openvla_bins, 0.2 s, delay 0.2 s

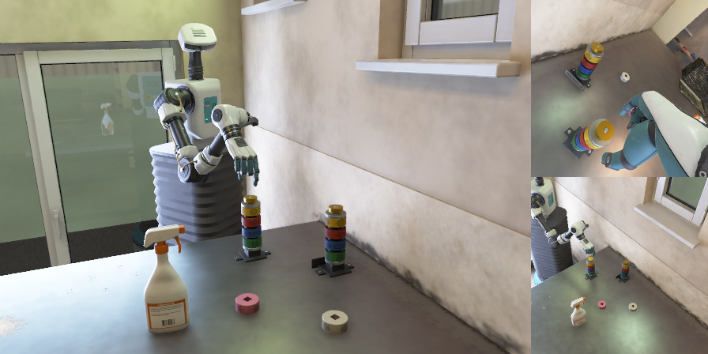R -57 7 1450, 2 96 27, 56 21 -80, 48, tips 15 4 124, 15 89 125, 6 44 74, -10 40 66, -21 39 59. Base. Camera 665, -3 -96 -27

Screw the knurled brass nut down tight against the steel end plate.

126 124 129 128 128 128 125 128 128 128 128 128 128 128 128 128 128 128 128 128 128 128 128 128 128
